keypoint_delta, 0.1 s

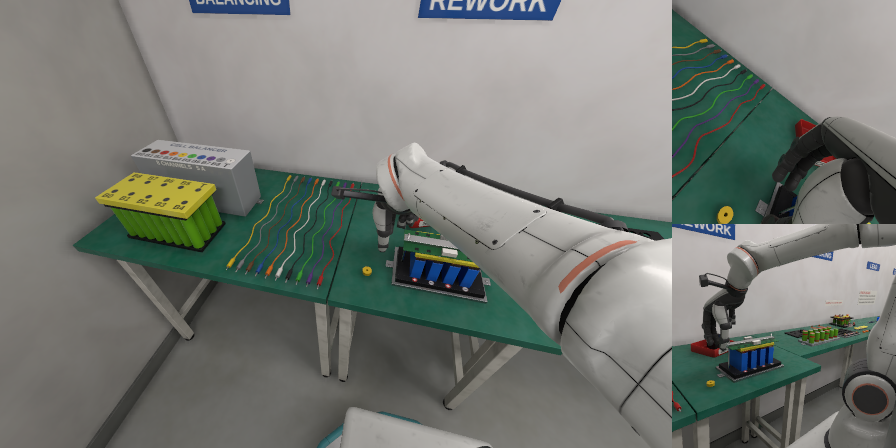R 123 473 477, 1 100 0, 23 0 97, 42, tips 21 34 177, 33 98 178, 9 98 178, -14 57 94, -30 55 84. Base. Camera 626, 0 67 74, 100 0 0

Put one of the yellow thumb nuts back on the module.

R478546499497500496498500505t500498500i500498500m500498500r500500499l500500500 B500500500
